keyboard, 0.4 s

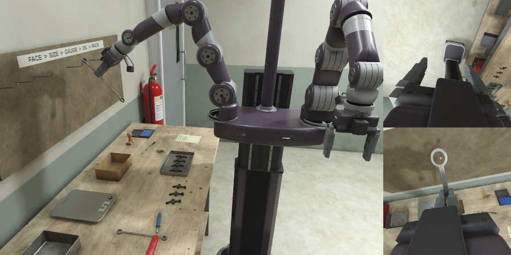R -404 242 1184, -72 67 14, 19 0 98, 11. L 438 369 679, 0 100 0, -98 0 18, 94. Camera 743, 0 39 92, 100 0 0

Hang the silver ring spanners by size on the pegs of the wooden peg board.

R> a19 f21 w4 i1 j3 x10
